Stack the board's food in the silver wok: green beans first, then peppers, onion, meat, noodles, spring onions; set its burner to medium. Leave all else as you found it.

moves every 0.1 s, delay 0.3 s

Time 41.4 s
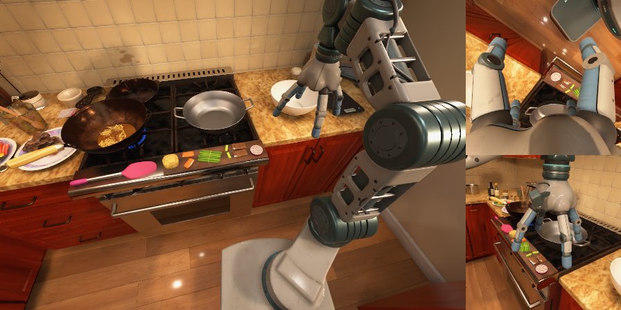C551 R555589366500600500400500497161t500407658i593500658m500593658r407500658e565549299

hold
B501500504
B505500515
B510500530
B515501543
R498500501 B519501554
B522501563
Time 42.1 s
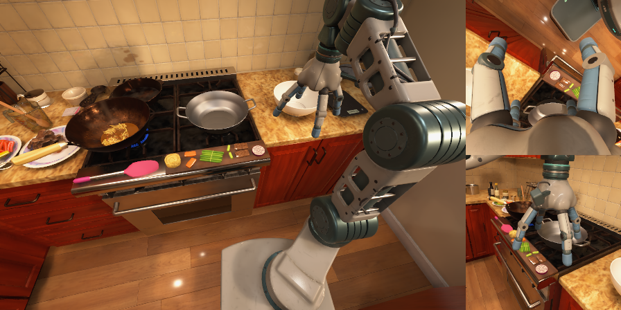C551 R555589366500600500400500498161t500407658i593500658m500593658r407500658e565549298

B524502569
B525502573
R499500500 B526502571
B525502567
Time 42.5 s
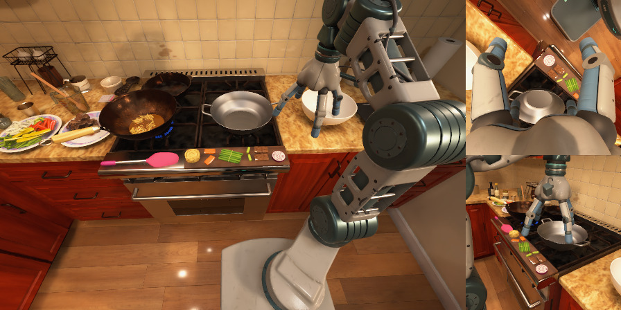C551 R555589366500600500400500498161t500407658i593500658m500593658r407500658e566549297

B522501562
B519501553
B515501543
R501500500 B511500530
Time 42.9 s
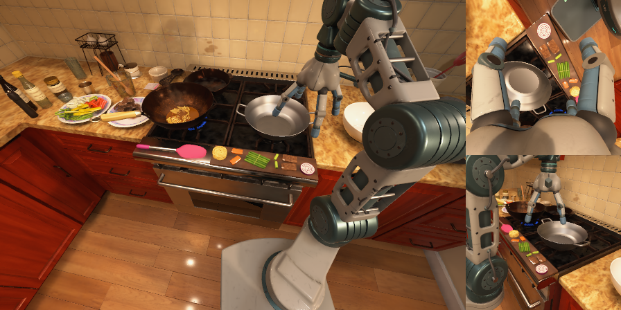C551 R555589366500600500400500498161t500407658i593500658m500593658r407500658e566549297

B506500516
R502500499
hold
hold
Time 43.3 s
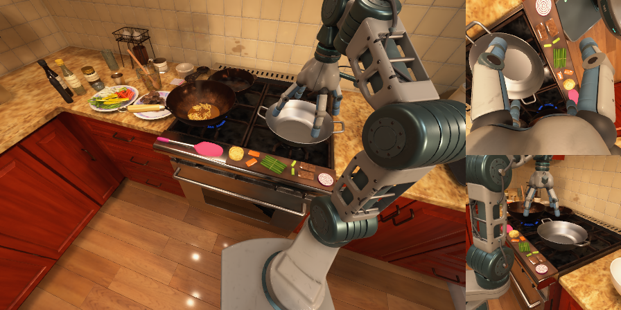C551 R555589366500600500400500497161t500407658i593500658m500593658r407500658e565549299

hold
hold
Ri505500498r495500498
Ri515500493r485500493
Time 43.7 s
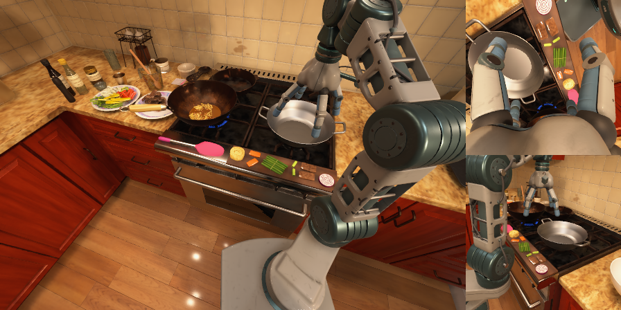C551 R555589366500600500400500497161t500407658i593500658m500593658r407500658e565549299

Ri525500485r475500485
hold
Ri514500490r486500490
Ri510500492r490500492
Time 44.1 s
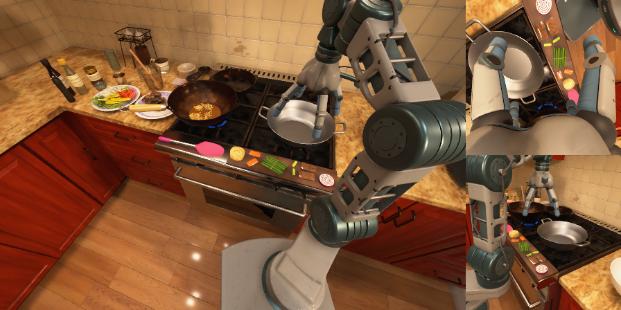C551 R555589366500600500400500498161t500407658i602500654m500593658r398500654e565549299

hold
hold
R494514495500506500500t500506500m500494500
R488527491500513500500t500512500m500488500
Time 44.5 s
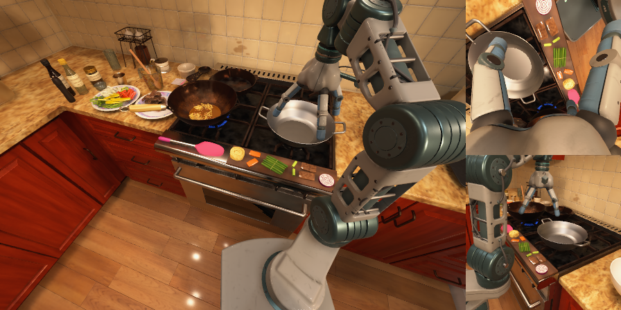C551 R555589366500600500400500498161t500407658i622500640m500593658r378500640e565549299

R487528490500522500500t500511500m500489500
R489522493500530500500t500511499m500489499
R491519494500534500500t500511500m500489500
R492518494500535500500t500511500m500489500
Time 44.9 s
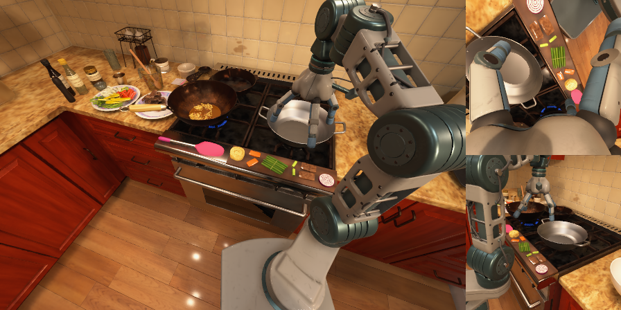C551 R552597364500600500401500510150t500416658i624500638m500585658r376500638e565548296

R493516494500534500500t500512500m500488500
R493515495500534500500t500511500m500489500
R493514495500534500500t500511500m500489500
R493515495500534501500t500505500m500490500
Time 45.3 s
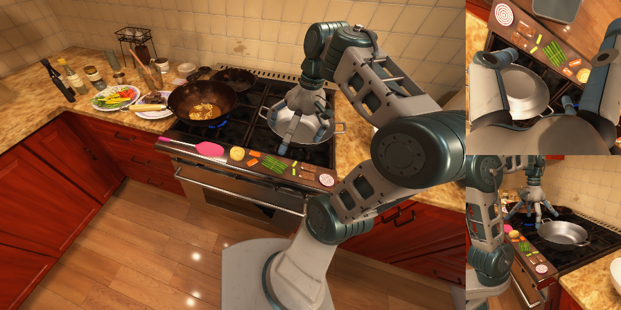C551 R548605361500600500417500556124t500430658i624500638m500572658r376500638e565548292

R493514495500534501500t500504500m500496500
R494515495500534500500t500501500e500501496
R494515496500534500500t500506499i499500501m500494499r501500501
R494515495500534500500t500501500i500500499m500499500r500500499
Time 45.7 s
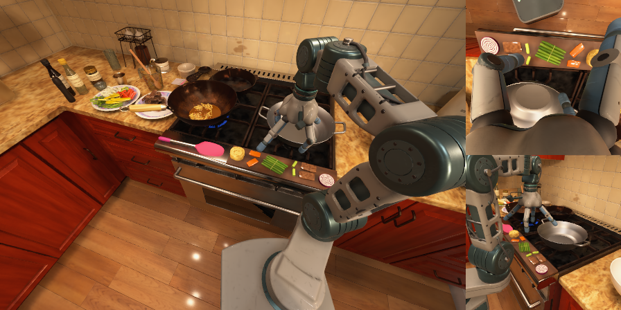C551 R545611359500600500455500589100t500441658i624500638m500559658r376500638e563549290

R492515495500534500500t500504500i499500501m500493500r501500500
R492516494500534500500t500498500i501500499m500501500r499500499
R492518494500535501500
R492520494500534501500t500498500
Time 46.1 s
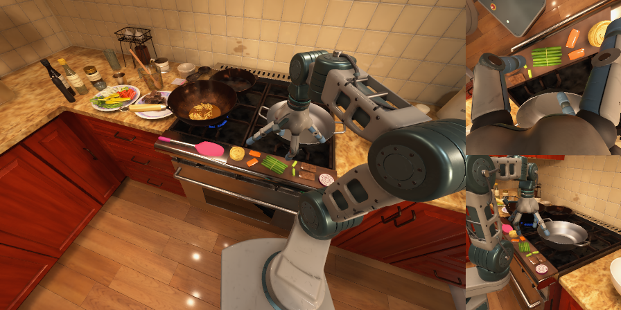C551 R543618357500600500503500600094t500444657i623500639m500557657r377500639e562549288

R491521493500527500500
R491520493500519500500
R494512495501511500500
R498504498
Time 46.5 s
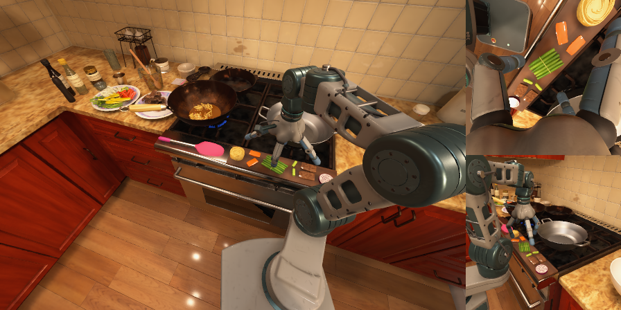C551 R539626355500600500550500586095t500443657i624500638m500557657r376500638e560550287

hold
R500500500
hold
R500505500
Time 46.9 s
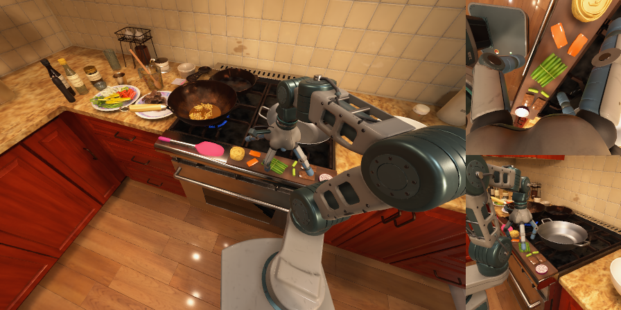C551 R537630353500600500562499579096t500443657i624500638m500557657r376500638e559550286

R499513501
R499520502
R499524501
R499522501
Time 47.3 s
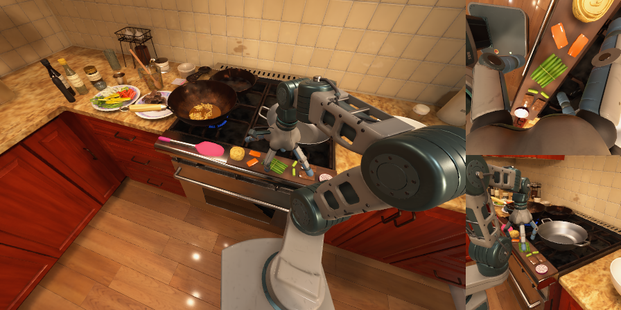C551 R537631353500600500562500579096t500443657i624500638m500557657r376500638e559550286

R500518500
R500511500
hold
hold
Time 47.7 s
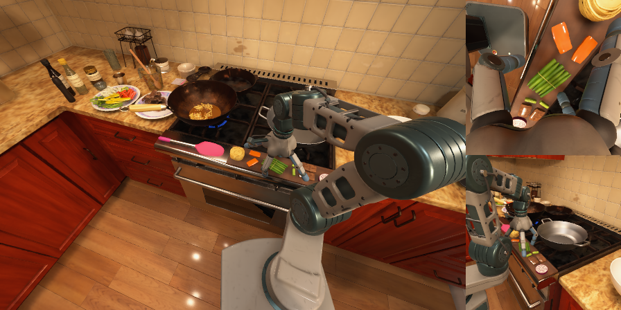C551 R536640353500600500561500579096t500443657i624500638m500557657r376500638e558549289

hold
R500501500
hold
R500501500
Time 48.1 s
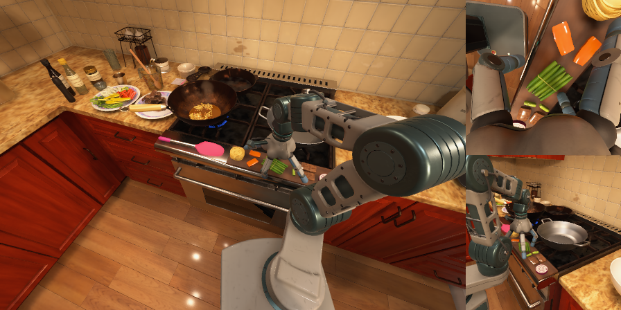C551 R536643353500600500561500579096t500443657i624500638m500557657r376500638e558549290

hold
hold
R500500500t500505500m500495500
hold
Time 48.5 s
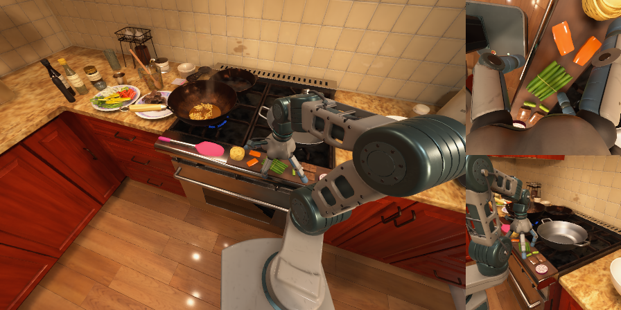C551 R536643354500600501561499579095t500443657i624500638m500557657r376500638e558549290

R500499500t500505500
Rt500505500m500495500
R500500500t500505500m500495500
Rt500505500m500495500
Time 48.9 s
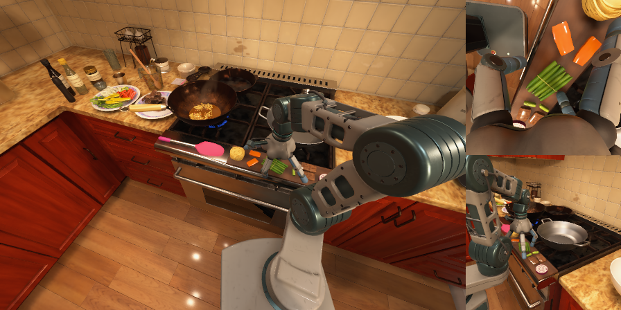C551 R536643354500600501561499579088t500447657i624500638m500554657r376500638e558549290

Rt500505500m500495500
Rt500505500m500495500
Rt500505500m500495500
Rt500505500m500495500
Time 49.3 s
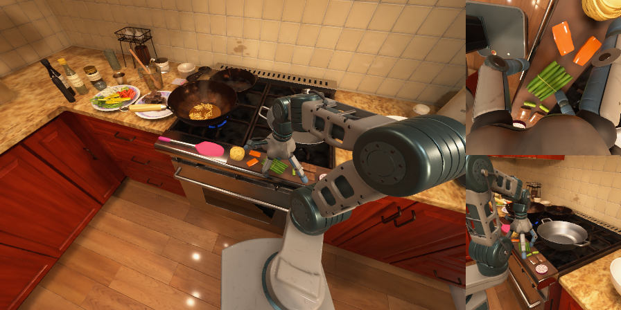C551 R536643353500600500561499579077t500453657i624500638m500549657r376500638e558549290

Rt500505500m500495500
Rt500505500m500495500
Rt500505500m500495500
Rt500505500m500495500
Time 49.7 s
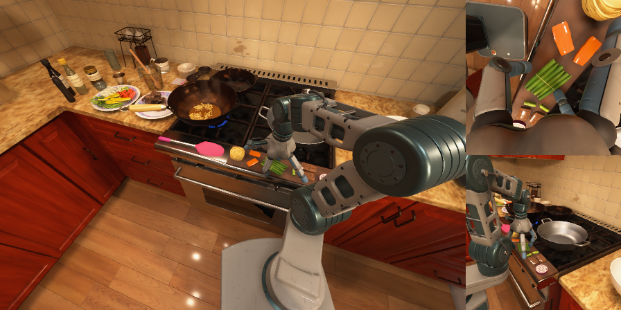C551 R536643353500600500561499579066t500459657i624500638m500544657r376500638e558549290

Rt500505500m500495500
Rt500505500m500495500
Rt500505500m500495500
Rt500505500m500495500
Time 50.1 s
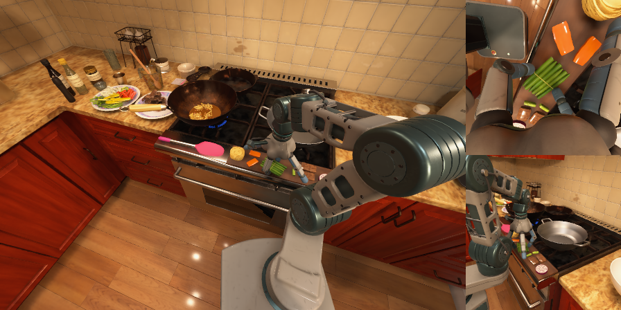C551 R536643353500600500561499579056t500465657i624500638m500539657r376500638e558549290

Rt500501499i499500501m500498499r501500501
R500500500499501500500i498500502r503500503
R502500503499514500500t500500499r504500504
R503500506500529500500t500501500i498500502m500497499e497499504
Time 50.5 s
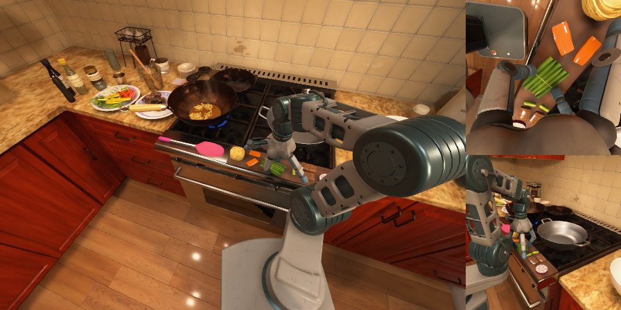C551 R536642354500600501561499579048t500470658i624500638m500536658r376500638e558549290

R504500507500536500500r501500501
R504500506500535500500
R502500504501523500500i499500501m500498500
R501500502501509500500
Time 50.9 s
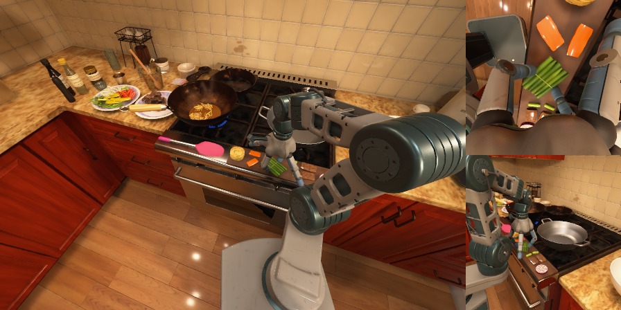C551 R537643355500600500576500565049t500469657i622500640m500536657r379500641e557549291

hold
hold
hold
Rm500499500
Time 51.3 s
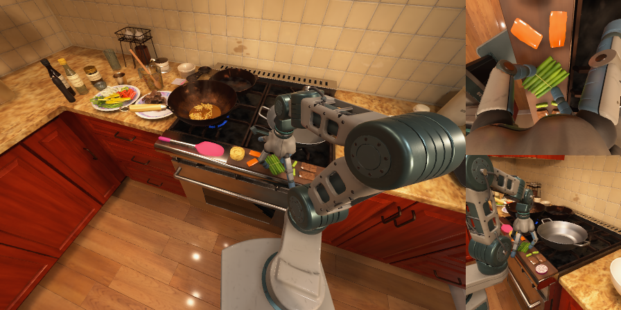C551 R538643356500600500594500535048t500469658i621500641m500536657r379500641e555549292

Rt500501500m500499500
Rt500498500m500502500
Rt500495500m500504500
Rt500490500i501500499m500507500
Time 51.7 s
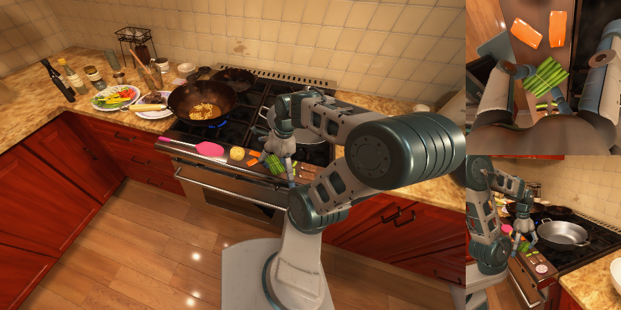C551 R538643356500600500593500536048t500469658i621500641m500536658r379500641e555549292

Ri502500498m500508500r498500498
Rm500507500
Rt500499500i502500498m500505500r497500497
hold
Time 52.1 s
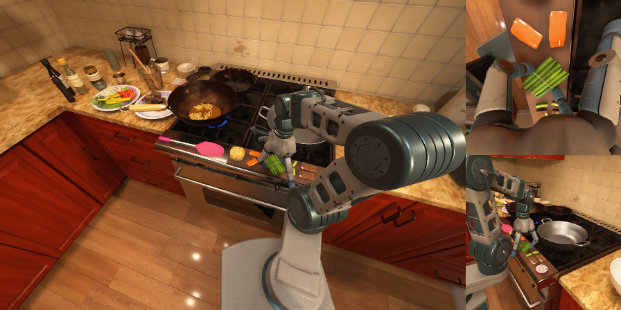C551 R538643356500600500593500536057t500463658i621500641m500539657r379500641e555549292

hold
R500482500500494500500t500493500m500508500
R500465500500487500500t500481500m500522499
R500460499500478500500m500514500
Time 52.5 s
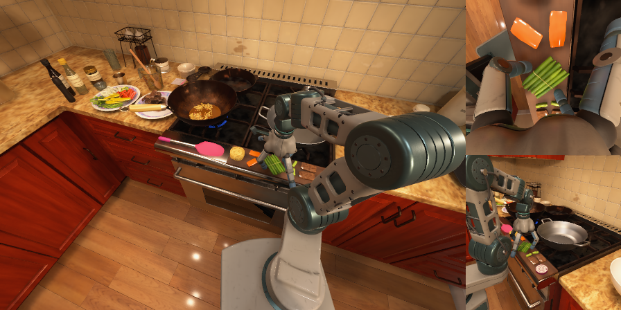C551 R538643356500600500593500536068t500459658i623500639m500546657r377500639e555549292

R500465500499471500500m500507500
R500469501499467500500m500499500
R500471500499465500500
R500473499500465500500
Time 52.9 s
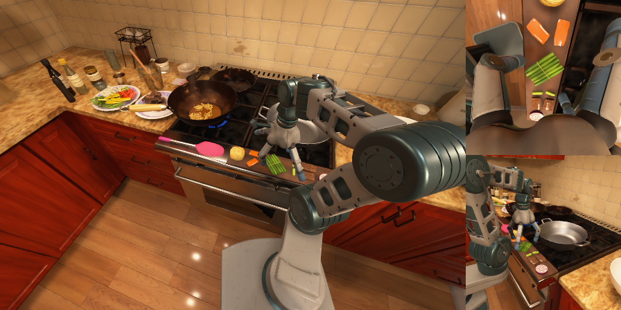C551 R538630356500600501583499556101t500442658i624500638m500561657r376500638e557550288

R499477498500466500500
R498489495499466499500
R497503494499466499500
R497518496500466500500
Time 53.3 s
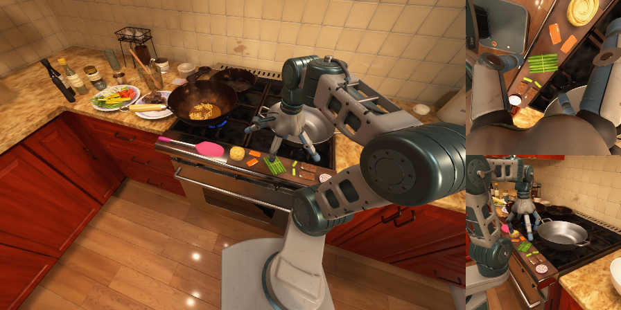C551 R538619356500600501551500586102t500440658i624500638m500560657r376500638e559550287

R499527498500467500500
R500531499500474500500
R500529499500482500500
R500518500500491500500
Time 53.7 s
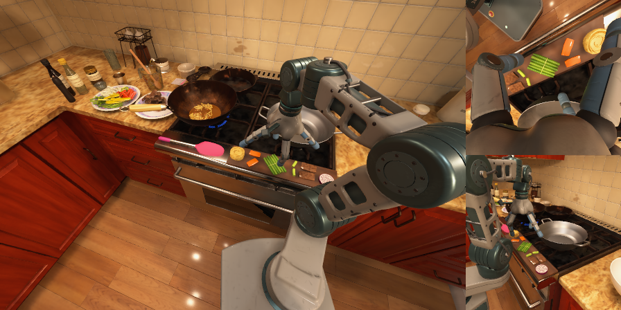C551 R537621354500600500497500600101t500440658i624500638m500560657r376500638e562550287

R500506500500497500500
hold
hold
hold
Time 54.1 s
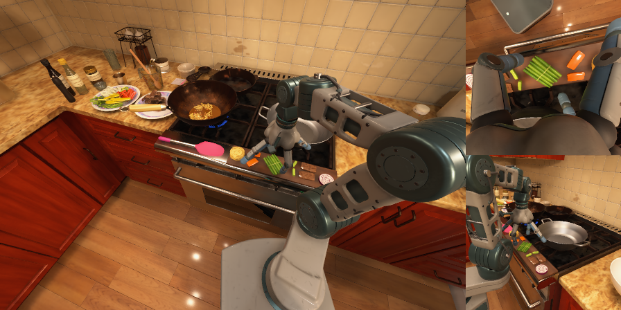C551 R537630354500600500474500597101t500440658i624500638m500560657r376500638e562549289

R501508502t500498500m500502500
R503517503500499500500
R504523504
R504524504
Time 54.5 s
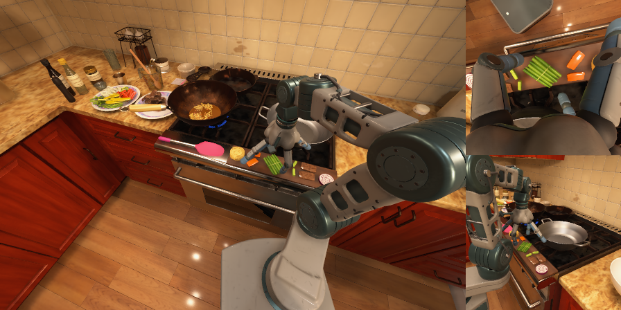C551 R537631354500600500474500597101t500440658i624500638m500560657r376500638e562549289

R503520503
R502515502
R501508501
hold
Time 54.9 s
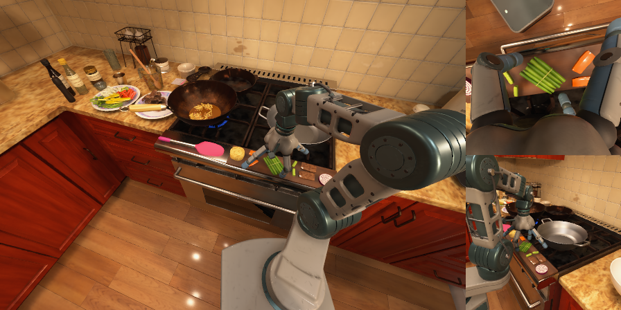C551 R539640356500600499473501596105t500438658i624500638m500562657r376500638e561549292

hold
Rt500505500m500495501
hold
Rt500505500m500495500
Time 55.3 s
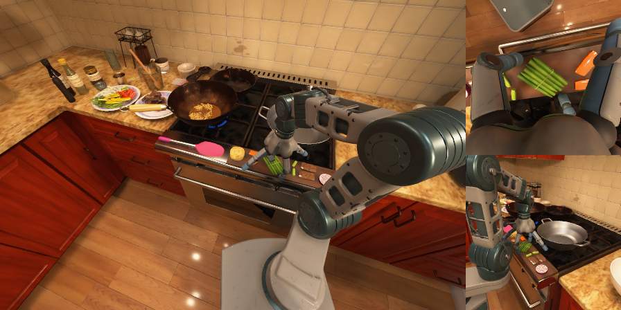C551 R539643356500600500473500596104t500438658i624500638m500561657r376500638e560548294

Rt500505500m500495500
Rt500505500
Rt500505500m500495500
Rt500505500
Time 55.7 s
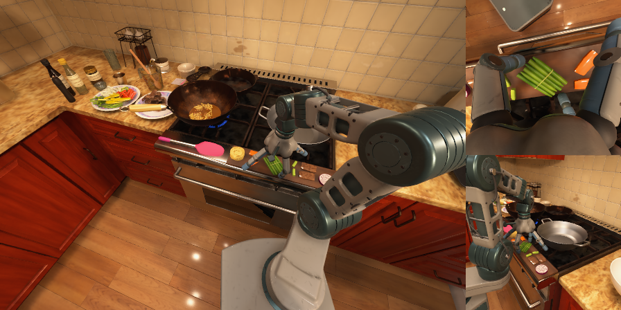C551 R539643357500600501473499596097t500443658i624500638m500559658r376500638e561549294

Rt500505500m500495500
Rt500505500m500495500
Rt500506500m500495500
Rt500506500
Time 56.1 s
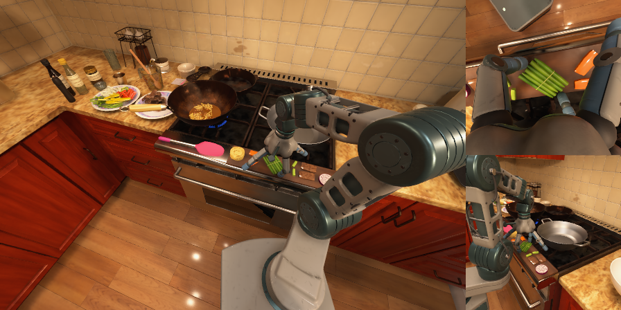C551 R539643357500600501473499596090t500449658i624500638m500558657r376500638e561549294

Rt500502499
Rt500503499i494500505m500492500r503500503
Rr506500505
R500501499t500504499i493500506r507500506
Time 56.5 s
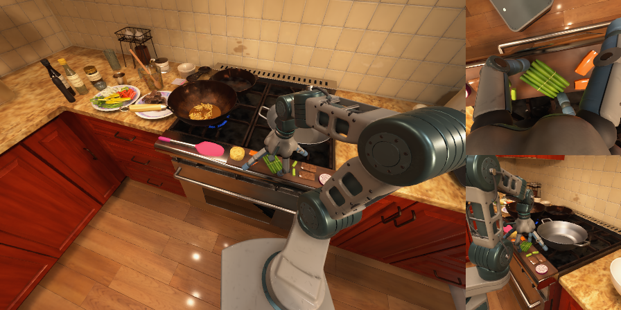C551 R539643356500600500473500596085t500454658i624500638m500557657r376500638e561548294

Ri493500505m500492499r506500505
Ri493500505r507500505
Ri493500505
R500499499i494500504r504500503
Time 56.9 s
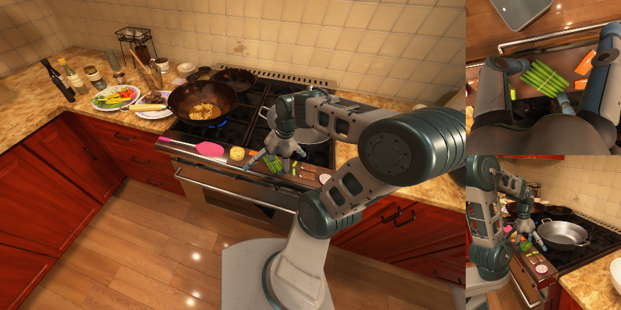C551 R539643356500600501473499596084t500454657i617500644m500556658r382500643e561549294

R500495499i495500503r505500503
R499490499
R498487498t500504500m500494500
R498485497t500504500m500495500r502500501e506500494
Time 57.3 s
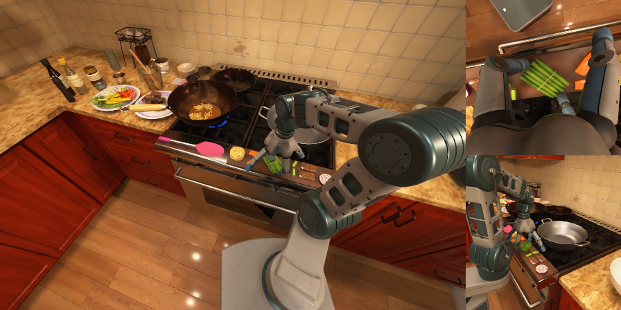C551 R539642356500600500473500596082t500454657i609500649m500555657r388500648e561548293

R498483496t500503501i517500487m500497501r484500488
R498488497t500503501m500496501
Rt500504501m500496501
Rt500505500m500495500
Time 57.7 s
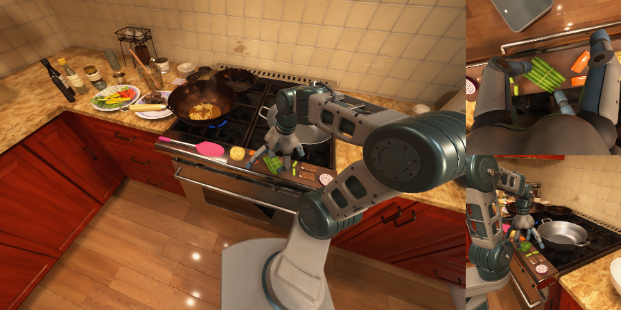C551 R538637355500600500473500596068t500460657i607500650m500547657r392500650e562549291

Rt500506500m500495500
Rt500506500m500494500
Rt500505500m500495500
Rt500506500m500495500
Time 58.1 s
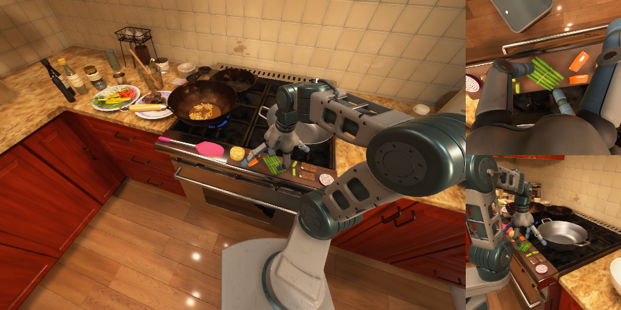C551 R538635355500600500473500596059t500465658i623500638m500542658r376500638e563549290

R500497499t500486500m500506500
R499489497t500474500m500520500
R498486497t500470500m500524500
R499491498
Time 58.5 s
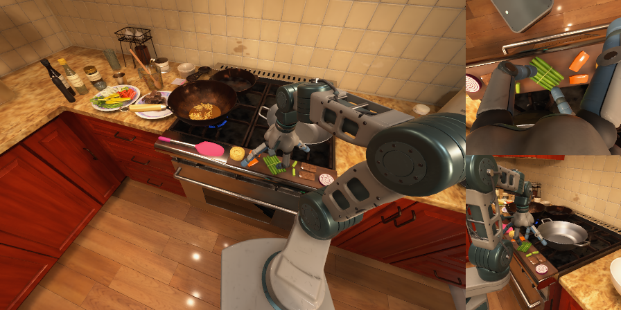C551 R538635355500600500473500596047t500471658i624500638m500537658r376500638e563549290

hold
hold
hold
R501508502m500501500
